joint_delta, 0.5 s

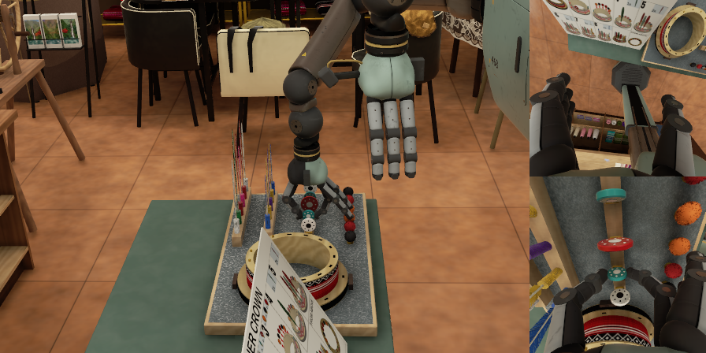R joints 85 51 -121 101 -56 -10 -35, 457 -311 852, -1 0 -100, -99 12 1, 24, tips 0 -22 144, 23 95 135, 0 19 146, -23 95 135. L joints 150 45 -120 130 -76 40 -100, 387 214 1258, 0 0 -100, 0 -100 0, 126, tips 0 76 145, 23 -74 147, 0 -74 147, -23 -74 147. Torso joints 847. Base. Camera 589 1218 1727, -2 -89 -45, -100 5 -5

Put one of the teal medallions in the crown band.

R557522512551445520522485t500516494i500487508m500479491r500487508 L501500500499499502499500 T499 B500500500
